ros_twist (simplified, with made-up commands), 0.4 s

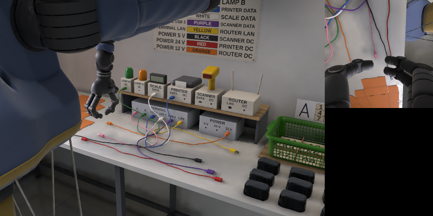R 576 50 118, -1 11 -99, -95 31 4, 25, tips 0 -24 158, 15 23 160, -15 23 160. Base. Camera -550 -763 662, 85 39 -35, 42 -91 0

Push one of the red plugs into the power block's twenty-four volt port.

twist: {linear: {x: -0.081, y: 0.113, z: -0.088}, angular: {x: 0.02, y: -0.03, z: 0.68}}
gripper: {position: 0.025}
thumb: {thumb_x: 0.000, thumb_y: 0.000, thumb_z: 0.000}
index: {index_x: 0.000, index_y: 0.000, index_z: 0.000}
middle: {middle_x: 0.000, middle_y: 0.000, middle_z: 0.000}
cmd_vel: {linear: {x: 0.000, y: 0.000}, angular: {z: 0.000}}
